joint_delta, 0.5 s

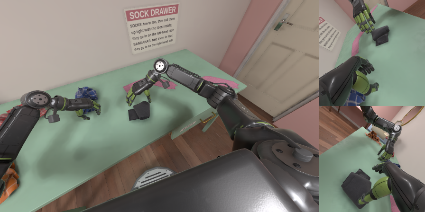R joints 62 29 -58 84 98 -72 -52, 492 -40 269, -1 15 -99, -8 99 15, 96, tips 24 -7 125, 21 107 124, 4 108 125, -12 109 121, -29 106 101. L joints 44 46 -37 91 83 -75 -41, 507 225 232, 1 0 -100, -39 92 0, 38, tips 15 -20 124, 21 -73 125, 4 -73 126, -12 -73 122, -28 -76 109. Torso joints 399. Base. Head -18 52. Camera 95 -22 722, 58 -19 -79, -31 -95 0

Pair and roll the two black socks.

R497499489505481507516499t492495498i500499500m500499500r500497500l501499501 L500500500500500500500501t500500500i500500500m500500499r500500500l500500500
